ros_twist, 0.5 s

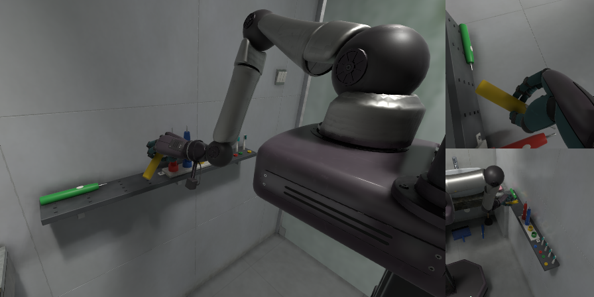R 574 96 123, 80 -8 -59, 47 69 55, 21, tips 15 30 124, 23 65 126, 6 66 125, -10 42 56, -22 42 51. Base. Camera -24 394 415, 66 -66 -37, -69 -72 6

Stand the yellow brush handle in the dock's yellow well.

twist: {linear: {x: -0.019, y: -0.155, z: 0.031}, angular: {x: -0.44, y: -0.39, z: 0.42}}
gripper: {position: 0.006}
thumb: {thumb_x: 0.000, thumb_y: 0.000, thumb_z: 0.000}
index: {index_x: 0.000, index_y: 0.000, index_z: 0.000}
middle: {middle_x: 0.000, middle_y: 0.000, middle_z: 0.000}
ring: {ring_x: 0.000, ring_y: 0.000, ring_z: 0.000}
little: {little_x: 0.000, little_y: 0.000, little_z: 0.000}
cmd_vel: {linear: {x: 0.000, y: 0.000}, angular: {z: 0.000}}
